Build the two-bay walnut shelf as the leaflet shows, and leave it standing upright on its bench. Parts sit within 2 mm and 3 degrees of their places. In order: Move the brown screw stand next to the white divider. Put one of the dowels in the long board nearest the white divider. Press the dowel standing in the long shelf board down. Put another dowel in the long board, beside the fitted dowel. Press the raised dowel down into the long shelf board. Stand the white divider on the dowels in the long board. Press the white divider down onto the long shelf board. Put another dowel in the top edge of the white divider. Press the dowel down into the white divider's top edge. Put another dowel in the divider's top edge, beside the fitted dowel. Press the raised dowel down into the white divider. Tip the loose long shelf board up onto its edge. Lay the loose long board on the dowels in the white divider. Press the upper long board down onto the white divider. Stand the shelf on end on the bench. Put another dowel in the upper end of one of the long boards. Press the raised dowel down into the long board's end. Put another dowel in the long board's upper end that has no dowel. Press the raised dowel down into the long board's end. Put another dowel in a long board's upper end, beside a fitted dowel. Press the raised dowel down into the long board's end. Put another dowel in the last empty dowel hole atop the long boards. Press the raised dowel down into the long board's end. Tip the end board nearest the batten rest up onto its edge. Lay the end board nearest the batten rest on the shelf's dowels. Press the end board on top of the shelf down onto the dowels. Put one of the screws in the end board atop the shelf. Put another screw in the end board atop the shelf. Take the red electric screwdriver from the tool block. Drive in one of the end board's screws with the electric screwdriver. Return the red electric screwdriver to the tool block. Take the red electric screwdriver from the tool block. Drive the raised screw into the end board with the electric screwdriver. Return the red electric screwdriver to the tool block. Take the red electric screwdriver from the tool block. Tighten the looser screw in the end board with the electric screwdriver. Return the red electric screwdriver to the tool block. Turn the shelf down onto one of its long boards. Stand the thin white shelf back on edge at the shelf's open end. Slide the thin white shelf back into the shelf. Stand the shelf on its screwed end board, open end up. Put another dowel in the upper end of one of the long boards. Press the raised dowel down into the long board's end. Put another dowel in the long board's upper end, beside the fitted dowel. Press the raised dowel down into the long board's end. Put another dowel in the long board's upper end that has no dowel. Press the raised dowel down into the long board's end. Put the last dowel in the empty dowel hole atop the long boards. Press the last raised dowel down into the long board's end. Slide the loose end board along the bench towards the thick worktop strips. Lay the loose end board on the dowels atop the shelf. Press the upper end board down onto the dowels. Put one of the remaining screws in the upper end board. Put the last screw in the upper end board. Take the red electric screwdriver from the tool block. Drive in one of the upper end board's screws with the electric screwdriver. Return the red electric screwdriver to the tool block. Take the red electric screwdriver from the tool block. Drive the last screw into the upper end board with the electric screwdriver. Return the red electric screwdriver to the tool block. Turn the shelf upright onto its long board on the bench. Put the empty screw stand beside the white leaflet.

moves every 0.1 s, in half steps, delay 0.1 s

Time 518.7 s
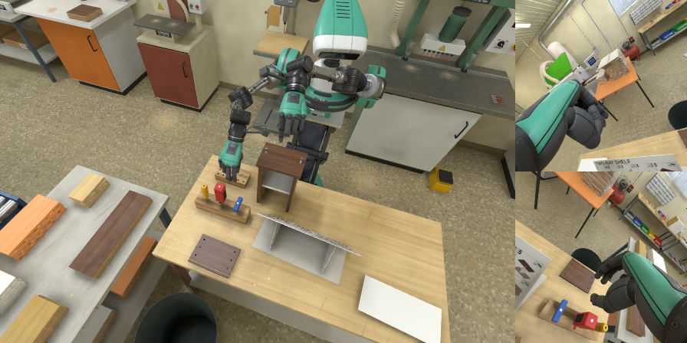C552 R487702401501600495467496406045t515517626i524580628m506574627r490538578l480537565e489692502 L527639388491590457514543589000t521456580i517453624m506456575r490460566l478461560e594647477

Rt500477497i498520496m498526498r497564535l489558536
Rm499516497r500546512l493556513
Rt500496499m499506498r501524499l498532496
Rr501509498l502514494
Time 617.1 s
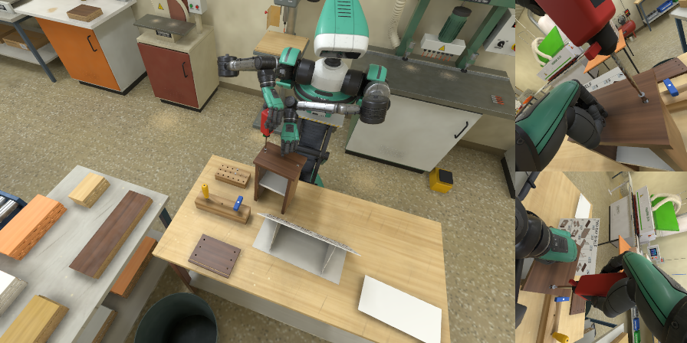C552 R519677445470591473566500425035t512522624i517572625m502573626r485566622l473566609e472672533 L538717440495594467507534594000t521456580i517450625m506456575r490460566l478461560e620662450

R494514487
hold
hold
hold
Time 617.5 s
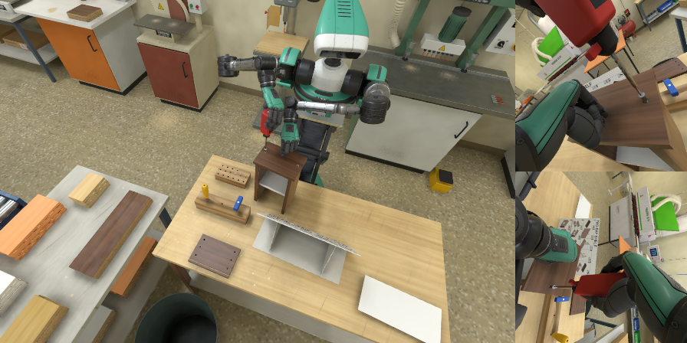C552 R519677445470591473566500425035t512522624i517572625m502573626r485566622l473566609e472672533 L538717440495594467507534594000t521456580i517450625m506456575r490460566l478461560e620662450

hold
hold
Rt516552471
hold
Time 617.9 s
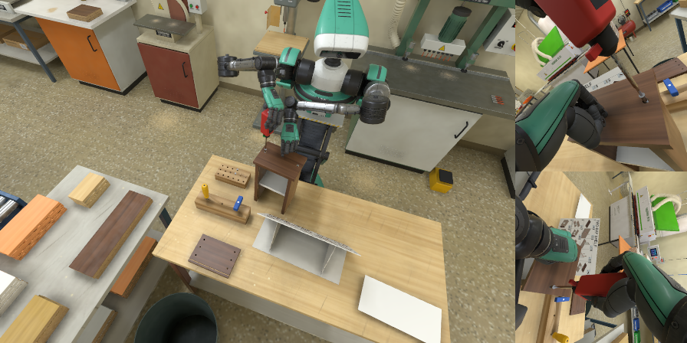C552 R519677445470591473566500425035t512522624i517572625m502573626r485566623l473566609e472672533 L538717440495594467507534594000t521456580i517450625m506456575r490460566l478461560e620662450

hold
hold
hold
R492510487
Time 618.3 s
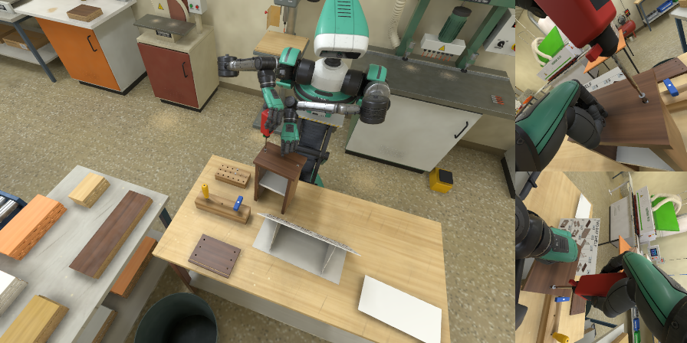C552 R519677445470591473566500425035t512522624i517572625m502573626r485566622l473566609e472672533 L538717440495594467507534594000t521456580i517450625m506456575r490460566l478461560e620662450

hold
hold
hold
hold
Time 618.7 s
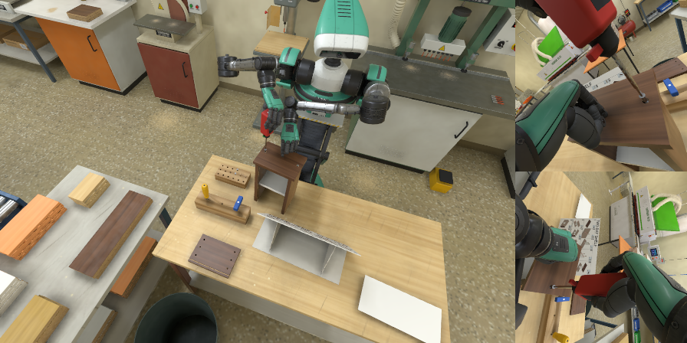C552 R519677445470591473566500425035t512522624i517572625m502573626r485566622l473566609e472672533 L538717440495594467507534594000t521456580i517450625m506456575r490460566l478461560e620662450

hold
hold
hold
hold
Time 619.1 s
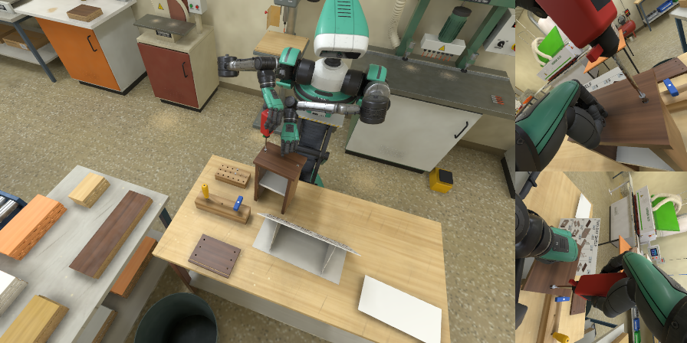C552 R519677445470591473566500425035t512522624i517572625m502573626r485566622l473566609e472672533 L538717440495594467507534594000t521456580i517450625m506456575r490460566l478461560e620662450

hold
hold
hold
hold
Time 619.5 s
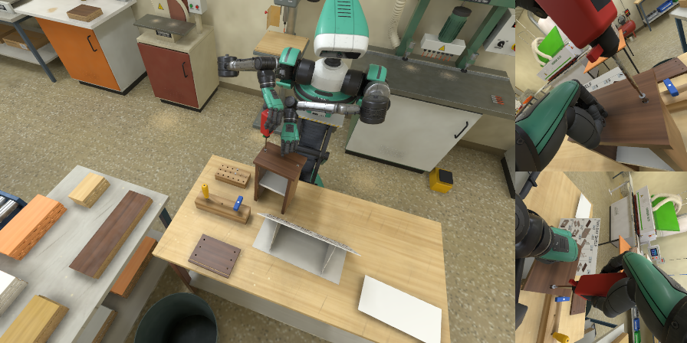C552 R519677445470591473566500425035t513522624i517572625m502573626r485566622l473566609e472672533 L538717440495594467507534594000t521456580i517450625m506456575r490460566l478461560e620662450

hold
hold
Li499488502
hold
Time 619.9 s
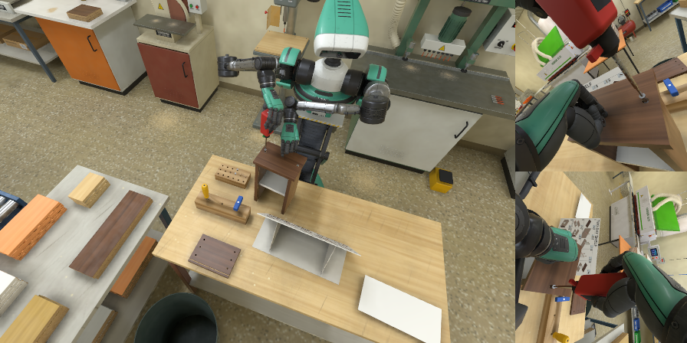C552 R519677445470591473566500425035t513522624i517572625m502573626r485566622l473566609e472672533 L538717440495594467507534594000t521456580i517450625m506456575r490460566l478461560e620662450

hold
hold
R494510487
Rt516552471r501497498
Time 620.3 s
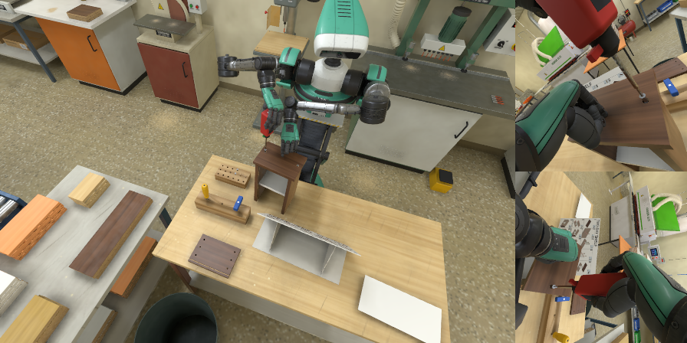C552 R519677445470591473566500425035t513522624i517572625m502573626r485566622l473566609e472672533 L538717440495594467507534594000t521456580i517450625m506456575r490460566l478461560e620662450

R494512487
hold
Rr502494498 Li498488502
hold
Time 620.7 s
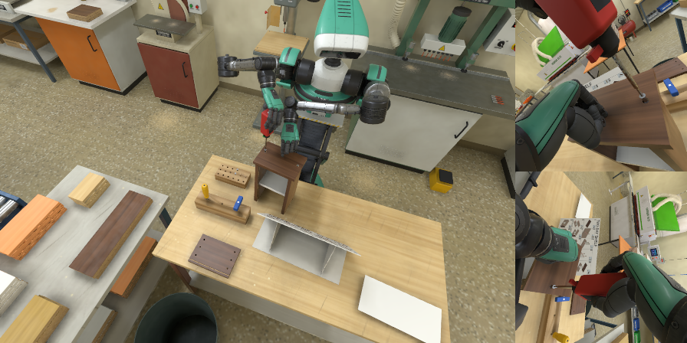C552 R519677445469591473566500425035t513522624i517572625m502573626r485566622l473566609e472672533 L538717440495594467507534594000t521456580i517450625m506456575r490460566l478461560e620662450

hold
hold
Rr501496498
hold
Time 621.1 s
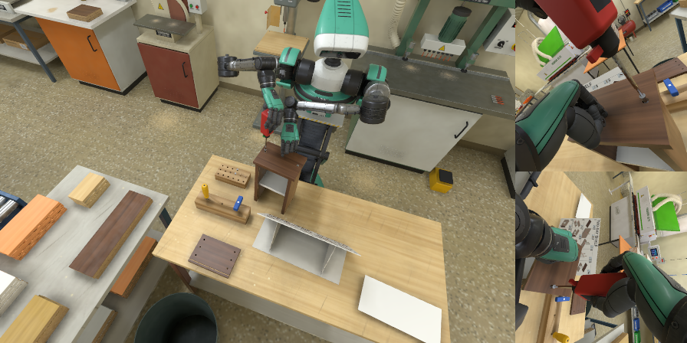C552 R519677445469591473566500425035t514522624i517572625m502573625r485565622l473566609e472672533 L538717440495594467507534594000t521456580i517450625m506456575r490460566l478461560e620662450

R492514485
hold
hold
hold
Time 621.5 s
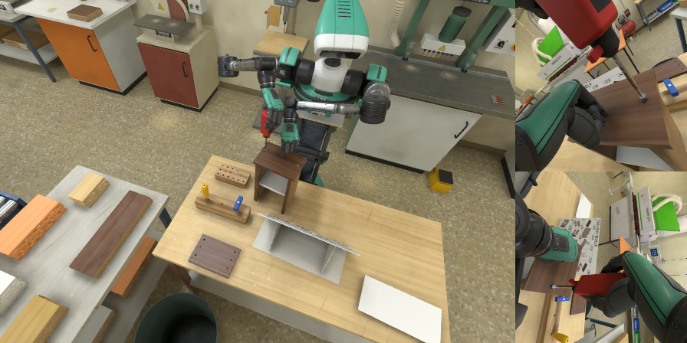C552 R519677445469591473566500425035t513522624i517572625m502573625r485565621l473566609e472672533 L538717440495594467507534594000t521456580i517450625m506456575r490460566l478461560e620662450

hold
R494514487
hold
hold
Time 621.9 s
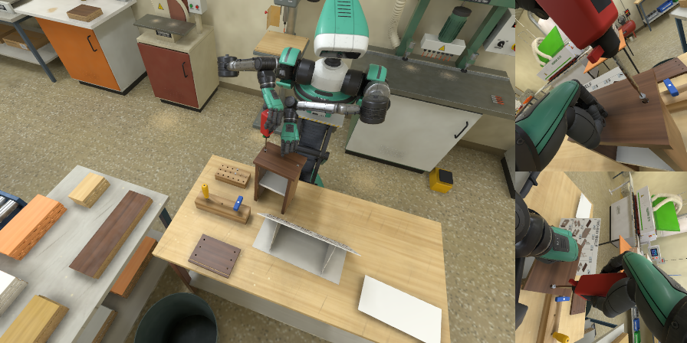C552 R519678445469591473566500425035t513522624i517572625m502573625r485565621l473566609e472672533 L538717440495594467507534594000t521456580i517450625m506456575r490460566l478461560e620662450

hold
Rt514552471r502495498
hold
hold
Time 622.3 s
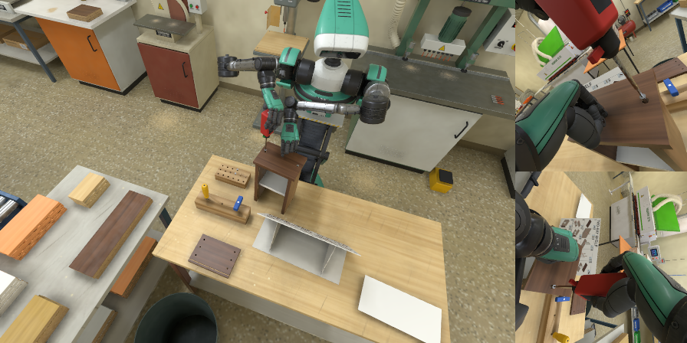C552 R519678445469591473566500425035t513522624i517571625m502573625r485565621l473566609e472672533 L538717440495594467507534594000t521456580i517450625m506456575r490460566l478461560e620662450

hold
R492514487
hold
hold
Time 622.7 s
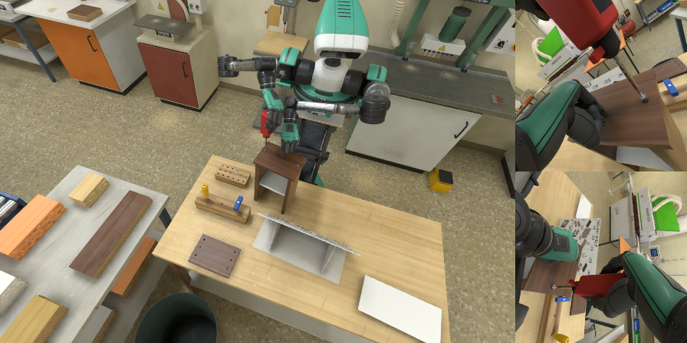C552 R519678445470591473566500425036t512521624i517571625m502573625r485565621l473566609e472672534 L538717440495594467507534594000t521456580i517450625m506456575r490460566l478461560e620662450

hold
hold
hold
hold
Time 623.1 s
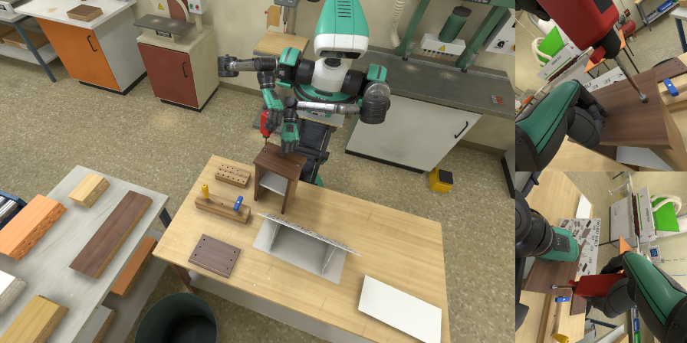C552 R519678445470591473566500425036t512521624i517571625m502573625r485565621l473566609e472672534 L538717440495594467507534594000t521456580i517450625m506456575r490460566l478461560e620662450

hold
R494514487
hold
hold
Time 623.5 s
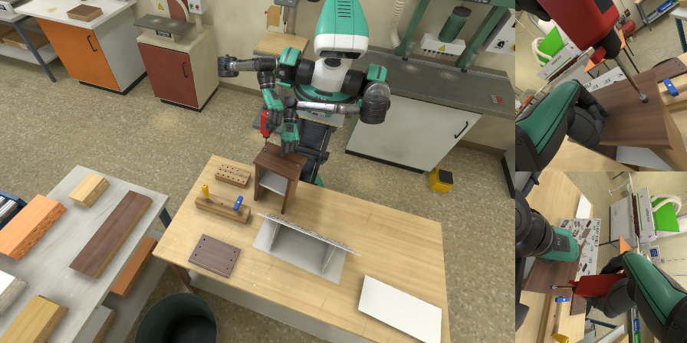C552 R519678445470591473567500425036t511521624i517571625m502573625r485565621l473566609e472672534 L538717440495594467507534594000t521456580i517450625m506456575r490460566l478461560e620662450

Rt517554471i503469489
hold
hold
hold
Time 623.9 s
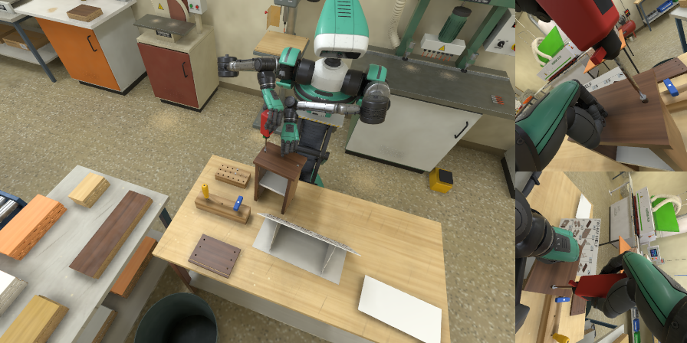C552 R519678445470591473567500425036t511521624i517571625m502573625r485565621l473566609e472672534 L538717440495594467507534594000t521456580i517450625m506456575r490460566l478461560e620662450

hold
R492514487
hold
hold
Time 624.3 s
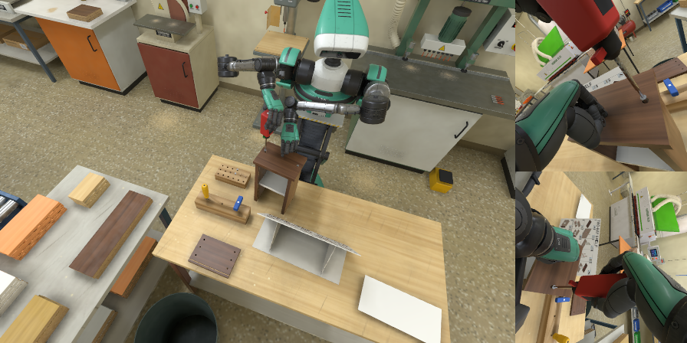C552 R519678445470591473567500425036t511521624i517571625m502573625r485565621l473566609e472672534 L538717440495594467507534594000t521456580i517450625m506456575r490460566l478461560e620662450

hold
hold
hold
hold
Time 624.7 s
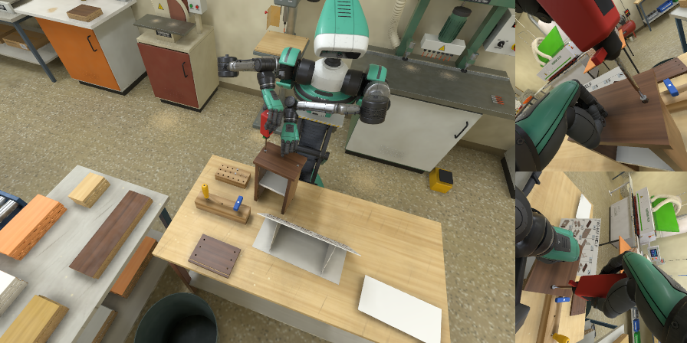C552 R519679445470591473567500425036t511521624i517571625m502573625r485565621l473566609e472672534 L538717440495594467507534594000t521456580i517450625m506456575r490460566l478461560e620662450

R494514487t518554470i503470489
hold
hold
R492514487t518554470i499473490
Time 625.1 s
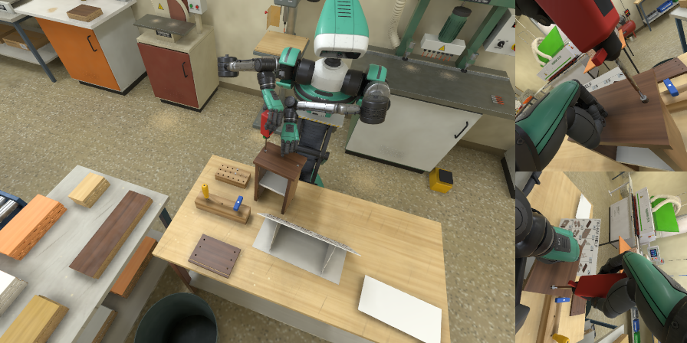C552 R519679445470591472567499425036t512521624i521570625m503573625r486565621l473566609e472673534 L538717440495594467507534594000t521456580i517450625m506456575r490460566l478461560e620662450

hold
hold
hold
hold
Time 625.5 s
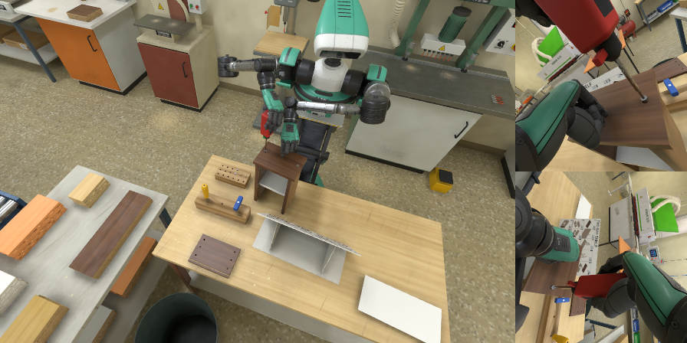C552 R519679445470591472567499426036t512521624i521570625m503573625r486564621l473566609e472673534 L538717440495594467507534594000t521456580i517450625m506456575r490460566l478461560e620662450

R492514487
hold
R493514489
R493514489
